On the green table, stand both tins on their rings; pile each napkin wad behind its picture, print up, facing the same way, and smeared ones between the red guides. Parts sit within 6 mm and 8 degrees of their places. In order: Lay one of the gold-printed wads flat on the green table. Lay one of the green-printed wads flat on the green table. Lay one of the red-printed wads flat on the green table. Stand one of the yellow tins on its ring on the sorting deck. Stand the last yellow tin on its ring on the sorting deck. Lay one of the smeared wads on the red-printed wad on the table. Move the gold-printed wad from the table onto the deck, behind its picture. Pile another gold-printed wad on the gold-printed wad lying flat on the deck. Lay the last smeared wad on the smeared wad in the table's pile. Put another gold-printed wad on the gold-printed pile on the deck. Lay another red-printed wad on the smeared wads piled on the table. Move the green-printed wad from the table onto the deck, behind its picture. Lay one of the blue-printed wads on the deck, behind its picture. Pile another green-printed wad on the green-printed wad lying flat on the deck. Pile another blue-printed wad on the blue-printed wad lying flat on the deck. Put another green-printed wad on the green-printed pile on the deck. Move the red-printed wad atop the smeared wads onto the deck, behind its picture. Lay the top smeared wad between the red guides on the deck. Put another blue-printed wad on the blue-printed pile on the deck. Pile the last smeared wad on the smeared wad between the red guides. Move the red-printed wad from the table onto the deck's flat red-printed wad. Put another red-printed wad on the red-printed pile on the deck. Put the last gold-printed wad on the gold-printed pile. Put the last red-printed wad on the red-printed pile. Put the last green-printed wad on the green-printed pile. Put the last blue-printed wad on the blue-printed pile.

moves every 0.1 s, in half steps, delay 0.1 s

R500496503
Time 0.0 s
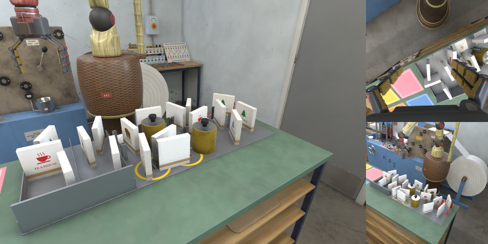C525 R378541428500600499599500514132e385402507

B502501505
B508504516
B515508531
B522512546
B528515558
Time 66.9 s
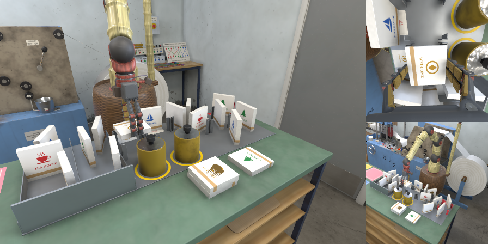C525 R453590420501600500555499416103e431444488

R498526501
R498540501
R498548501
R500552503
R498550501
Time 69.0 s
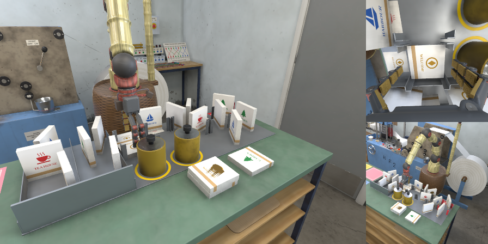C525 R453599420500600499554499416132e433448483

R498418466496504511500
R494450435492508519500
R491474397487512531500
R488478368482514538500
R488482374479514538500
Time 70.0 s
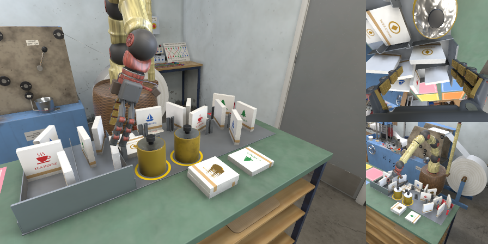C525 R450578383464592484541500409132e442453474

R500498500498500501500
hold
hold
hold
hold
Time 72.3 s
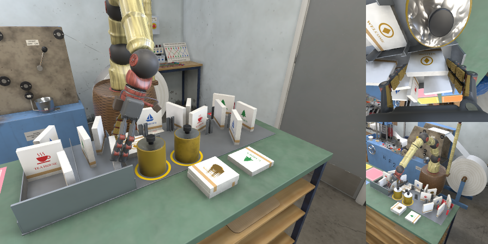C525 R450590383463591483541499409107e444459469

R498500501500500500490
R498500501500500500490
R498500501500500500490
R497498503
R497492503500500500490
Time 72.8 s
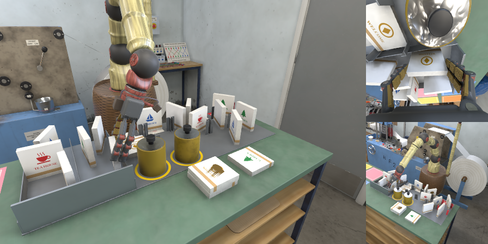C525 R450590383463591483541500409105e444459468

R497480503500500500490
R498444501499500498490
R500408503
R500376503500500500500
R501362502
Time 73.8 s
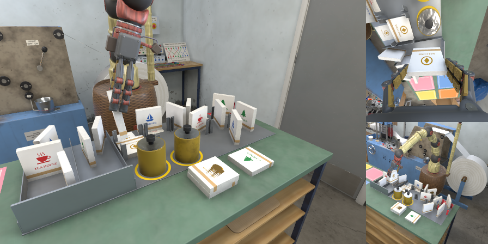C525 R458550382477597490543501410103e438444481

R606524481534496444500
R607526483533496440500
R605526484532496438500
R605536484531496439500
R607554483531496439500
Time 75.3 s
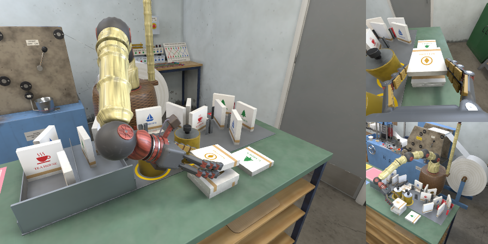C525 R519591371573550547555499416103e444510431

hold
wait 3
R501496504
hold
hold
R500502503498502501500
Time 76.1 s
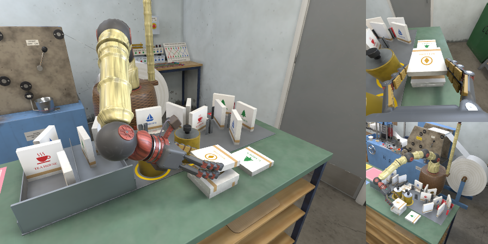C525 R519592371572550547555499416103e444511431

R498508501
R500520503
R500532503500500500529
R500526503
R500514503
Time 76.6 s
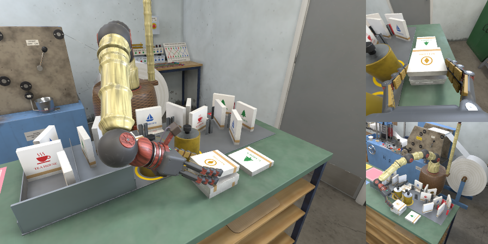C525 R519598371572551546554500416103e444514430

hold
hold
hold
hold
hold
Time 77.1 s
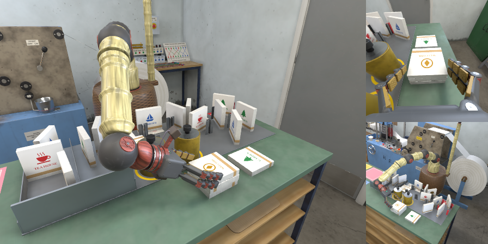C525 R519599371573551546554499416116e444515430

hold
hold
R501484504496498501500
R501472504490496500500
R505462506476488502500
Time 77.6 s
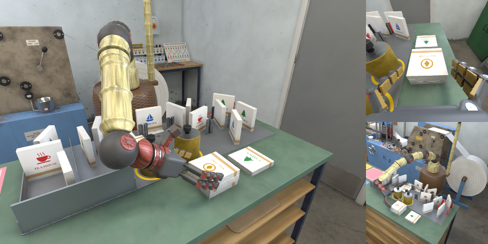C525 R519597371572552546555498416132e444514430

R506462511463480505500
R510466510448468509500
R512478511439460511500
R514482511440454512500
R512484511443450515500
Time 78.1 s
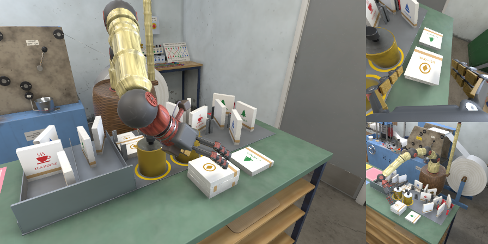C525 R521590373558573536575469441132e449497438

R510484510447448517500
R510482510451448519500
R510484510455446521500
R510482510458442524500
R510482510460440527500
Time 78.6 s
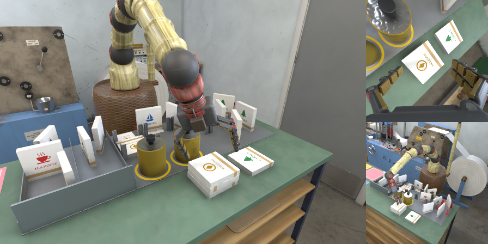C525 R525587375530594518595469501132e458484449

R510484510464438529500
R509500508473446527500
R506514508480458524500
R501522504490474516500
R498518501493488508500
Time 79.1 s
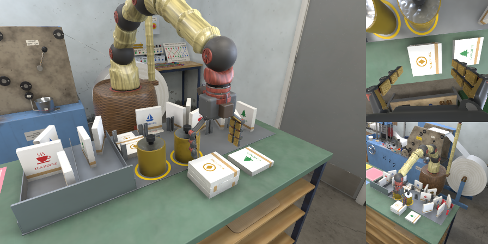C525 R528587377503600501586497551132e468481457

R497508503497496503500
Re506530495
hold
hold
R496502498502500499500
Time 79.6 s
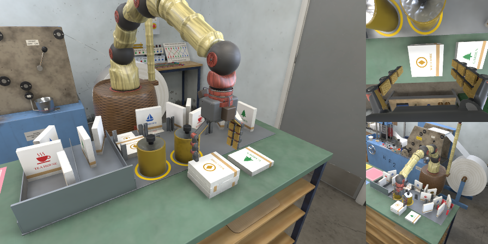C525 R528589377500600499584500554132e470483458

R495508497
R493522498502502499500
R496536501
R497544503
R498542501500500500460
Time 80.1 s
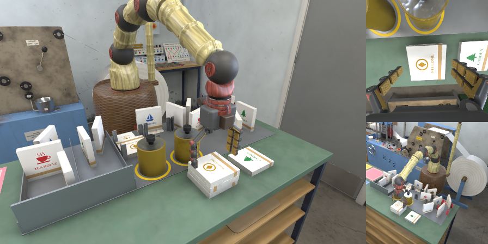C525 R527596376501600500585499553132e470486457

R498526501500500500460
R497512503500500500460
hold
hold
R496496501499500498460
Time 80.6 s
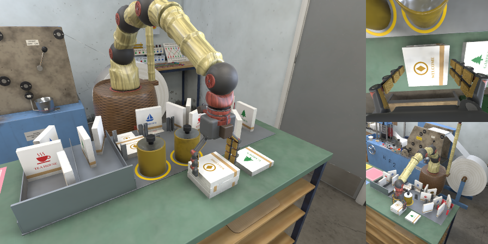C525 R527602376501600500585499553122e471489455

R497498500499500498460
R497498500500500500490
R497500503500500500490
R497498503500500500490
R497498503500500500490
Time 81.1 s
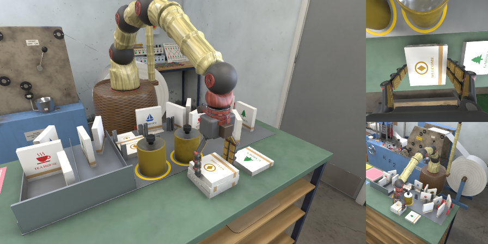C525 R527602376501600500585499553106e471489455

R497498503500500500490
R497498503500500500490
hold
hold
R496500501500500500490
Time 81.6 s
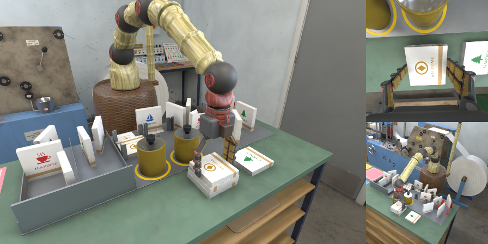C525 R527601376501600500585499553105e471489455

R496500501500500500490
R496500501500500500490
hold
hold
R497494503
R496482501
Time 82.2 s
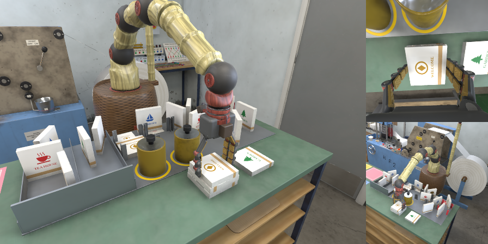C525 R527602376501600500585499553103e471489455

R494452502500498500500
R491420505500494500500
R476392515500486500500
R455386527500476500500
R424406543502458499500
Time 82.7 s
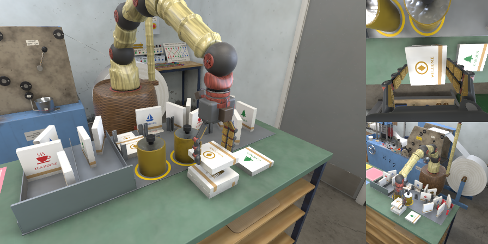C525 R525587378501600499582500558103e468479459

R399440559503440500500
R387468563501434502500
R388482565503434503500
R391490565503434503500
R391492565501434502500
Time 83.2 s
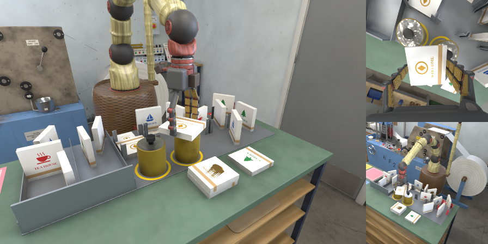C525 R500572392502600499542500591103e451457475

R388498565501434502500
R388506565501434502500
R386532566501432502500
R386556566500432503500
R403570558500442503500
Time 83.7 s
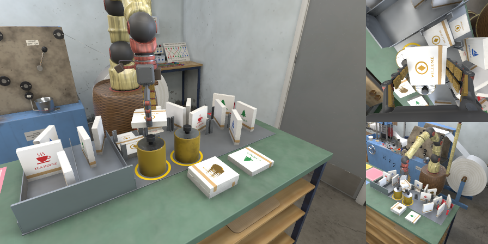C525 R471575410502600499480501598103e435447490

R424566546501454502500
R454548529501472502500
R477522513500486503500
R491506508
hold
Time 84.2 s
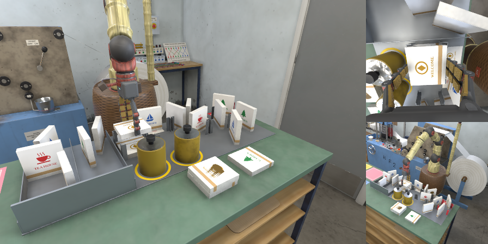C525 R454589419501600500446501584103e430448492

hold
hold
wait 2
R497496497
Re499516498
hold
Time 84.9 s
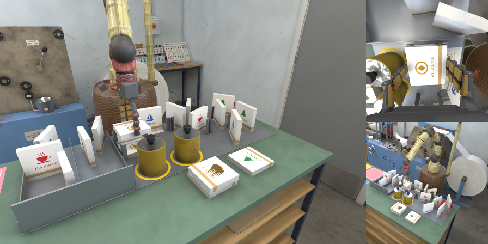C525 R453589419500600500446500584103e430448492

R498498504
hold
hold
R500500503
R501504504
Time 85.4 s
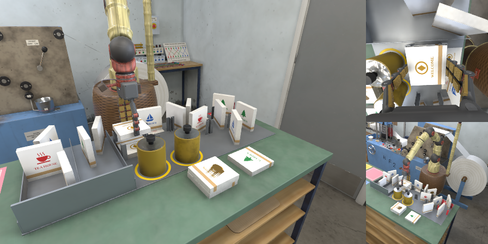C525 R453590419500600500446500584103e430448492

R502516506
R501528504
R498542501
R498552501499500498500
R497548503
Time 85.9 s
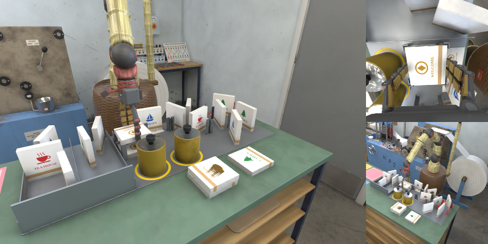C525 R454596420500600500446500584103e431451489

R498534504499500498529
R500518503
R498508504
R498500501
hold
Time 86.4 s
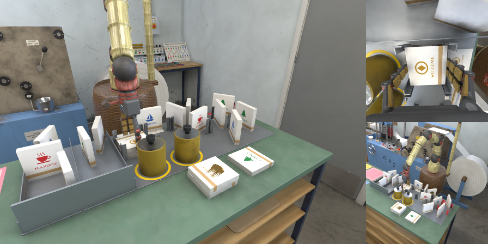C525 R454605420501600500446501584106e432455484

hold
hold
hold
hold
R498490501
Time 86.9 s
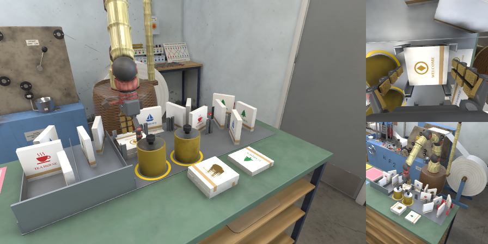C525 R454605420501600500446501584132e432455484

R500476503
R501440504500500503500e495478532
R507408512500502503500e492466553
R525390531501510507500e497458567
R547394552502516512500
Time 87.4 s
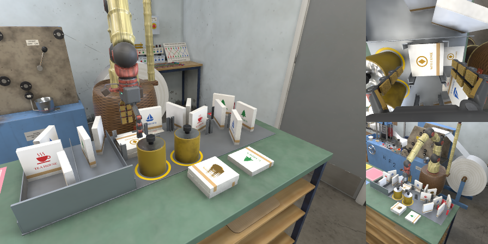C525 R455591422500600499447501585132e431450492

R573426577501522520500
R591464596502528524500
R597486601500530526500
R595496601497530525500
R593498602496530524500
